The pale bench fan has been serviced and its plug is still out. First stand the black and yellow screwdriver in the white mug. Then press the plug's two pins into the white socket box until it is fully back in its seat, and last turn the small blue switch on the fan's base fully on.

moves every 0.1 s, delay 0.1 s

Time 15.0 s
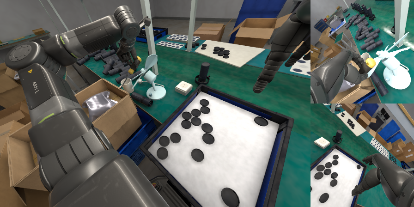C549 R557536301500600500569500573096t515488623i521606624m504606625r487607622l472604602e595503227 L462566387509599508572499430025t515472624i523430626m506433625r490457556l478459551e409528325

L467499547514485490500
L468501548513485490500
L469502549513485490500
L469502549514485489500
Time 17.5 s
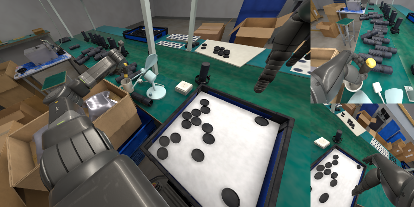C549 R557536300500600500569500573096t515488623i521606624m504606625r487607622l472604602e595503226 L433595421525581552594493466025t515472624i523430626m506433625r490457556l478459551e402563321

hold
hold
hold
Lt504472490i499517495m500514494
L500497498t501490498i500506499m500505499
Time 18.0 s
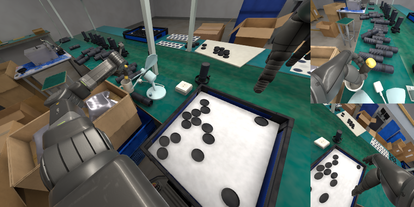C549 R557536300500600500569500573096t515488623i521606624m504606625r487607622l472604602e595503227 L433597421525581552594493466025t515472624i523430626m506433625r490457556l478459551e401566321

Lt500501500i500499500m500499500
L500497497t500501500
Lt500501500i499498500m500498500
L499497498t500501500i499498500m500498500
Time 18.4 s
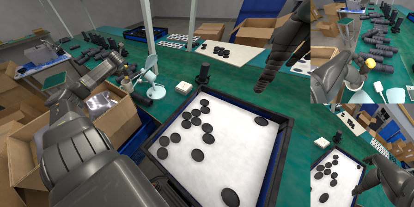C549 R557536300500600500569500573096t515488623i521606624m504606625r487607622l472604602e595503227 L433597420525581552594493466030t514475625i523428626m506431625r490457556l478459551e401566320

Lt501506500i500495500m500495500r500501501l500501501
Lt501509500i501493500m500493500r500501502
Lt501507500i501497500r500502506l500501504
Lr500501504
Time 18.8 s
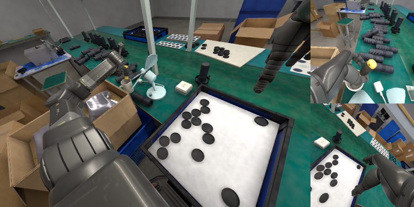C549 R557536300500600500569500573096t515488623i521606624m504606625r487607622l472604602e595503227 L432596420525581552594493466042t515481625i523422626m506425626r490458557l478460552e401566320

Lr500501507l501501506
L500493496
L498483493r500501503l501501504
L498472486499502501500t500496499i500503499m500502499r500500501
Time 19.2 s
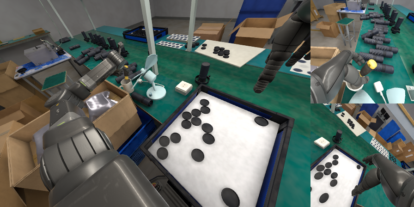C549 R557536300500600500569500573096t515488623i521606624m504606625r487607622l472604602e595503227 L432595420525581552594493466045t515483625i523423626m506424626r490459565l479461558e401566320

L501462478498504502500t500488498i500507499m500506499r500500499l500500499
L511462470496509505500t500498500i500502500m500501500r500500501l500500501
L525469465494514509500t501489498i500506499m500506499r500500499l500500499
L534477462492518512500t500503501i500499500m500500501r500500501l500500501
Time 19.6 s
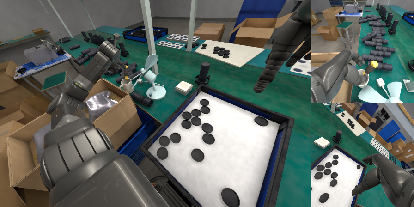C549 R557536300500600500569500573096t515488623i521606624m504606625r487607622l472604602e595503227 L437581409526585545589497455033t515476624i523428625m506428625r490460565l479461559e401569319

L538481462491519513500i500499500
L541482462491520514500i500498500
L543484464491520514500
L547486468490521514500t499500500i500501500m500501499
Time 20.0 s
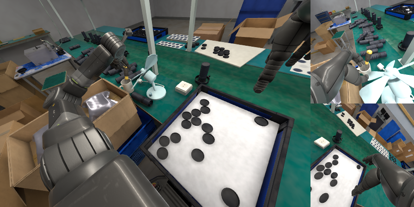C549 R557536300500600500569500573096t515488623i521606624m504606625r487607622l472604602e595503227 L452574393518594529574506433036t515478624i523428625m506428626r490460566l478461560e401560322

L550488473490521514500t500499500
L553490477490521514500t500498500i500499501e521434515
L555493481490521513500t501493499i500501500m500503500r500500499l501500499e532435515
L557497485489521513500t500499500m500501500r500500501l501500500e542439515
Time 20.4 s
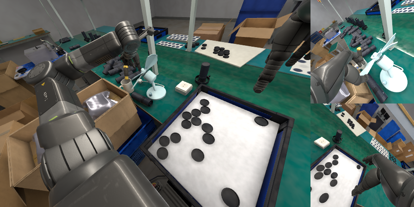C549 R557536300500600500569500573096t515488623i521606624m504606625r487607622l472604602e595503227 L470571384506599514553508416034t515477624i523427625m506429625r490460566l478461560e406541326

L558498488490520513500t500494499i500504500m500502500r500500499e549446514
L558500491491519512500t500490498i500506499m500504499r500500497l500500498
L558501493491519512500t499500500i500499500m501500500r499500500l499500500
L550502495492517510500t500505501i500499500m500499501r500500501l500500501
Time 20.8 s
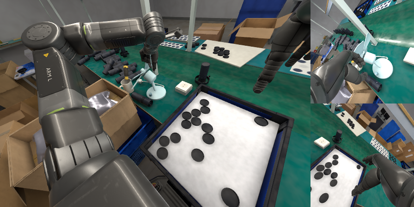C549 R557536301500600500569500573096t515488623i521606624m504606625r487607622l472604602e595503227 L492571380490599501527503404021t515468623i523433625m506433624r490460564l479461558e425519332

L538502496494513507500m500498501r500500502
L523501498497508504500
hold
Lt500501500
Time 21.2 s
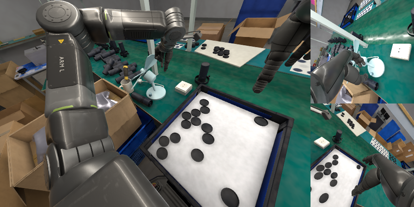C549 R556536300500600500569500573096t515488623i521606624m504606625r487607622l472604602e594503227 L505572379479598496511498401029t515475624i523431625m506431625r490460566l479461560e441512335

hold
hold
R501500499
R501505499e502508504 L501504499e503501500
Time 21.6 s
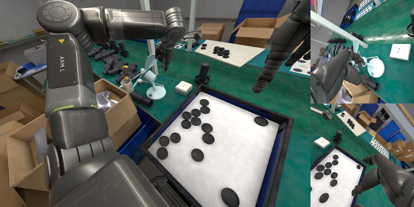C549 R557536300500600500569500573096t515488623i521606624m504606625r487607622l472604602e595503227 L505572379480598496511498401030t515475624i523431625m506431625r490460566l479461560e442512335

R501512500e505518508 L501512500e505505500
R502521500499500501500e508528511 L501521500499500501500e505512501
R503527501e509533513 L501527500e505517502
R502528500e509532512 L501528499e504519502
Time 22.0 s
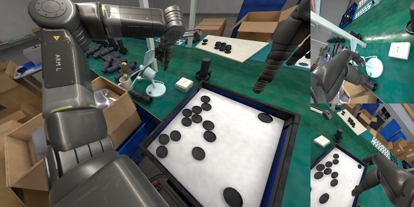C550 R555537299499600499569502573096t515488623i521606624m504606625r487607622l472604602e594504227 L503573377479598495511497401030t515475624i523431625m506431625r490460566l479461560e441508332

R500525499e508530512 L500525499e502521503
R499520498e506527511 L500519498500500500500e501522503
R499520498e506527511 L500519499e500523503
R500521498e507529512 L500521498e501524504
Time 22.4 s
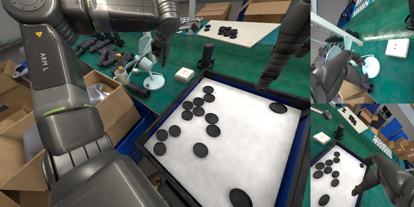C552 R549535294499600499568501573096t515488623i521606624m504606625r487607622l472604602e592504227 L496571371479598494512497401030t515475624i523431625m506431625r490460566l479461560e435504327

R501520499e506527511 L500519499e500523503
R500518498e505526511 L499517498e499523502
R498518497e504527512 L499517498e499524502
R497514496e503526512 L499513497501500500500e498524501
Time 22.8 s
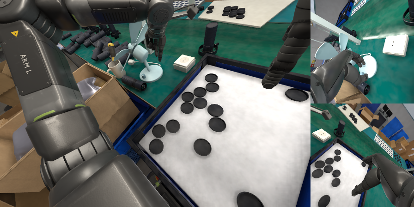C554 R543531288499600499567501574096t515488623i521606624m504606625r487607622l472604602e589501226 L489567365479598494514497401030t515475624i523431625m506431625r490460566l479461560e428500320

R498507496501500499500e501520510 L499506498e497518498
R498499496 L498498497501500499500e498507496
hold
hold
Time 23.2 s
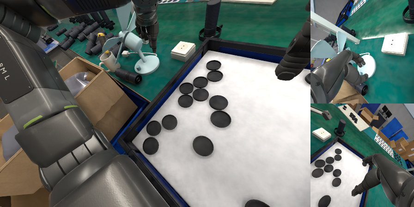C556 R537523282500600500566500575096t515488623i521606624m504606625r487607622l472604602e585499225 L482559359480598495515498401030t515475624i523431625m506431625r490460566l479461560e420497313

hold
hold
L499505511498500504500
L497510522497501509500t500497499m500502499
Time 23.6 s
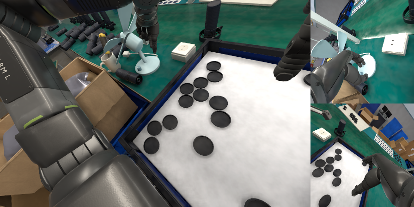C555 R537524283500600500566500575096t515488623i521606624m504606625r487607622l472604602e586499226 L483559360480598495515498401030t515475624i523431625m506431625r490460566l479461560e421497314

L494517536496502514500t501491498i500503499m500505498r500500498l500500498
L492521545495504518500t500499500i500499500m500501500r500499500l500500499
L489523551493504521500t500494499i500503500m500502500r500500499e540520525
L487524552493504522500t499504501i500500501m500499501r500500501l500500501e539531528
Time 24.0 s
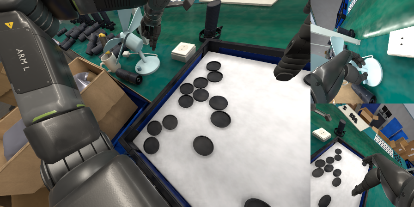C555 R537524283500600500566500575096t515488623i521606624m504606625r487607622l472604602e586499226 L478568378456589488512492401023t515471623i523432625m506433625r490459565l479461559e436500321

L483523551493504523500t500499500m500501500e537539528
L479521549492505525500t501492498i500503499m500505499r500500498l500499498e538542525
L473517544492505526500t500499500i500501500m500501500r500500501l501500500e533542520
Re501502501 L468513537492505526500t499504501m500498501r500500501e528538515
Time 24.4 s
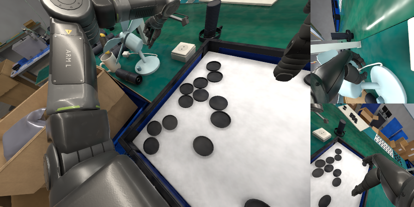C555 R537524283500600500566500575096t515488623i521606624m504606625r487607622l472604602e585499226 L469576398428567481510483402016t516466623i523434625m506437624r490460565l479461558e450516331

L467512525494504521500t499507502l500500501
L469511516496503514500
L476509507499502507500
L482508502
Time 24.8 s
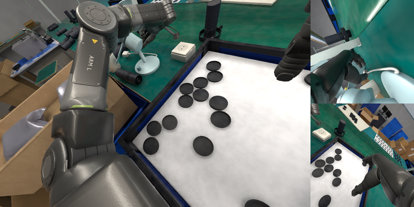C555 R537523282500600500566500575096t515488623i521606624m504606625r487607622l472604602e585499226 L456580406415548480511479403024t515473624i524433625m506433625r490460566l478461559e453524334

L491505500
L494502499
hold
L499499498
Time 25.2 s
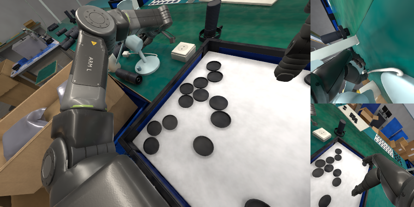C555 R537523282500600500566500575096t515488623i521606624m504606625r487607622l472604602e585499226 L453582406414548481510479403025t515473624i524433625m506433625r490460566l478461559e451524334

hold
hold
L491500495t500497500i500501500m500501500
L482502492500501499500t501492498i500503499m500504498r500500498l501500499
L479505492t500498500i500501500m500501500r500501500l501500500
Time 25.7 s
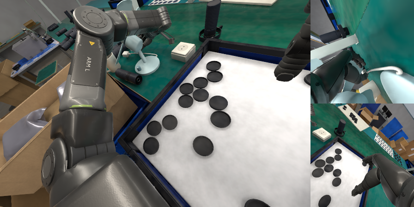C555 R537523282500600500566500575096t515488623i521606624m504606625r487607622l472604602e585499226 L450583405415548481510479403020t515470624i524434625m506435625r490460566l479461559e446523333

L484507494t500494498i500503499m500503499r500500499
L491505496t501490497i499505499m500505499r500500497l500500498
Lt500502501i500501501m500500501r500500501l500500501
L500498499t500502501i500499500m500500501r500500501l500500501
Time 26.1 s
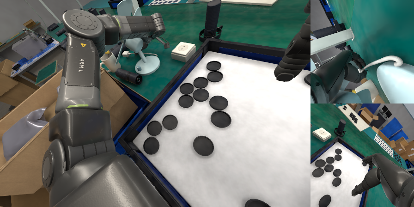C555 R537523282500600500566500575096t515488623i521606624m504606625r487607622l472604602e586499226 L445585403415549481509479403009t516462622i523438624m506439624r490460564l479461558e442523333

Lt499505502i501500501m500501501r500500502
Lt500498501i500504500m500505500
Lm500505500
Lt500496500i500505500m500505500
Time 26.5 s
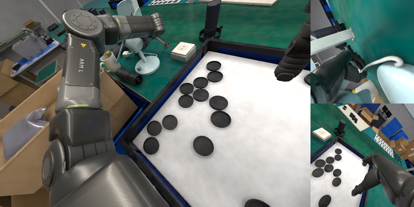C555 R537523282500600500566500575096t515488623i521606624m504606625r487607622l472604602e586499226 L445585404415549481509479403010t515465625i523440625m506441625r490460566l479461559e442523333

Lt500495500i500505500m500505500
Lt500495500i500505500m500506500
Lt499495500i500505500m500506499
Lt499493500i500505500m500508499
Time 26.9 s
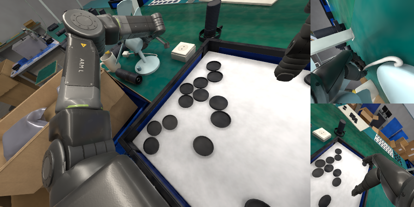C555 R537523282500600500566500575096t515488623i521606624m504606625r487607622l472604602e586499226 L446585404415549481509479403004t516463625i524445626m506444627r490460566l479461559e442523333

Lt499498499i500506500m500509498
Li500506499m500504498
Lt499490497i499504498m499507496
Lt500482495i498504498m499509495r500499498l500500498
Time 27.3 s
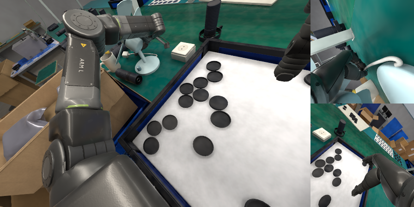C555 R537523282500600500566500575096t515488623i521606624m504606625r487607622l472604602e585499226 L445585404415549481509479403001t516465626i524451625m507447627r490460566l479461559e442523333

Lt501475492i497506497m498512494r500500497
Lt501475491i498507497r500500497l501500497
Lr500500497
Lr500500497l501499498
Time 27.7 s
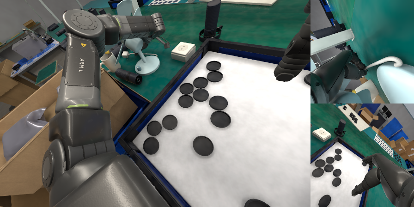C555 R537523282500600500566500575096t515488623i521606624m504606625r487607622l472604602e585499226 L446585403415549481509479403000t515463626i523451625m505448627r490460562l479461556e442523333

Lr500500497l500500498
Lr500500497l500500498
Ll500500498
Lr500499497l500499498
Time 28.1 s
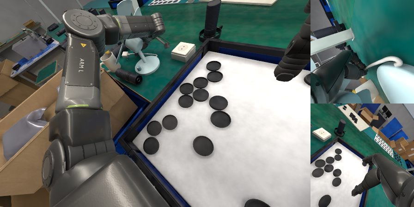C555 R537523282500600500566500575096t515488623i521606624m504606625r487607622l472604602e585499226 L446585404415549481509479403000t516463626i523451625m505449626r491460559l479460553e442523333

L504498498499501499500l500499498
L513496497499502498500
L523494497499506496500r499499499l500499499
L531494496498510495500l500499499
R501499498 L533494497496515494500r499499499
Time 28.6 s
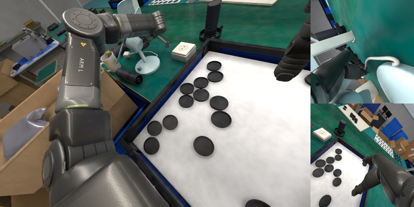C555 R537523282500600500566500575096t515488623i521606624m504606625r487607622l472604602e586499226 L450585403415551484505478403000t516463626i523451625m505449626r490459557l478459552e443523333

L532494499494520493500i498507497r500498499
L529494500493524493500
L526495500492526494500
L522496500493524495500
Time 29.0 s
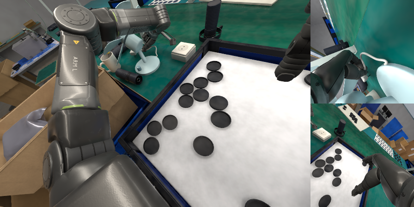C555 R537523282500600500566500575096t515488623i521606624m504606625r487607622l472604602e586499226 L461583404418557501479471407000t516463626i524451625m505450626r490457556l478458551e441520332

L515497500496517496500
L510497499498511497500
L506497498498506499500
R500499498 L504498498499503499500
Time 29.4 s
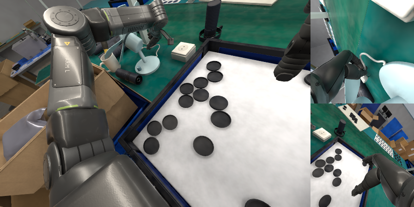C555 R537524282500600500566500575096t515488623i521606624m504606625r487607622l472604602e586499226 L468583406423562516455467417000t516463626i524451625m505450626r490457556l478458551e436519331

L503499498
L502499498500501500500
hold
hold
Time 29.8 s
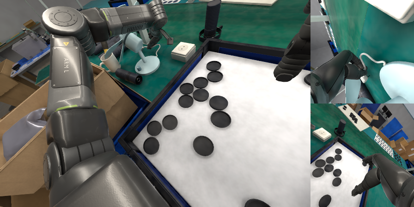C555 R537524282500600500566500575096t515488623i521606624m504606625r487607622l472604602e586499226 L468583406424562518453466418000t516463626i524451625m505450626r490457556l478458551e435519330

L508498499498506500500
L515497500495512500500
L523496501493518500500
L527496503491523500500
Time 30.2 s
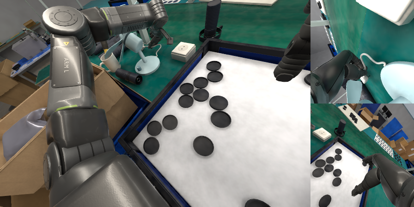C555 R537524282500600500566500575096t515488623i521606624m504606625r487607622l472604602e586499226 L471583406425563521447464423000t516463626i524451625m505451626r490457556l478458551e436519330

L529496502490526500500
L528496500490527500500
L527495496491527501500
L525496492492528503500
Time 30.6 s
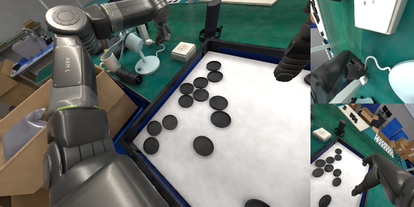C555 R537524282500600500566500575096t515488623i521606624m504606625r487607622l472604602e586499226 L484582408437567539423454455000t516463626i524451625m505451626r490457556l478458551e438519331

L522496487493528504500
L518496484493528504500
L509496478494525504500
L499497474495522504500
